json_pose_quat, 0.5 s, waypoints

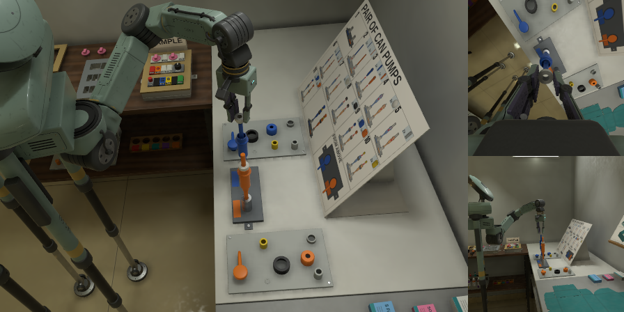R 628 -21 291, 0 0 -100, 77 -64 0, 25. Base. Camera 505 -793 1053, 8 64 -77, 98 -20 -7
{"arm": {"position": [0.628, -0.021, 0.291], "rotation": [0.000, 0.904, 0.427, 0.001], "gripper": 0.025}, "base": [0.000, 0.000, 0.000]}

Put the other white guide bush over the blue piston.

{"arm": {"position": [0.628, -0.021, 0.272], "rotation": [0.002, 0.904, 0.427, -0.001], "gripper": 0.020}}
